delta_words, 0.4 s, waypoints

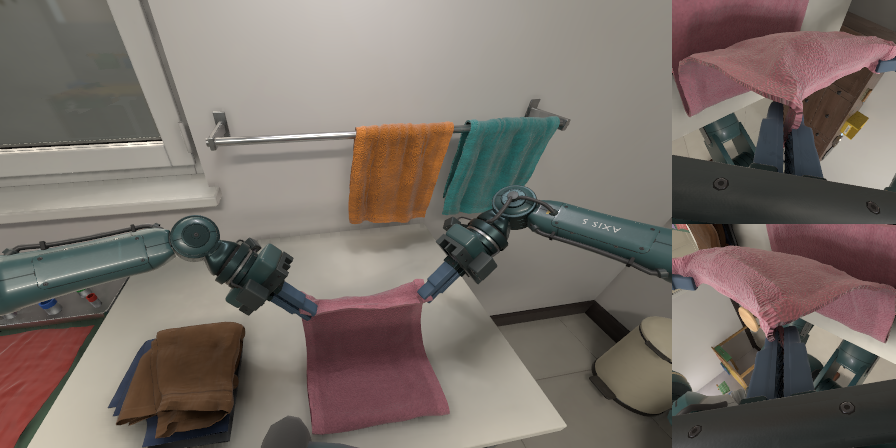R 162 381 302, -69 62 -37, 63 77 13, 3. L -48 384 270, 77 63 -14, 64 -76 9, 4. Base. Camera 1339, 0 60 80, 100 0 0

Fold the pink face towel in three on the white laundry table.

R left 2 down 16 away 17 tipaway 1 close 3 L left 3 down 16 away 16 tipaway 1 open 1 B500500500
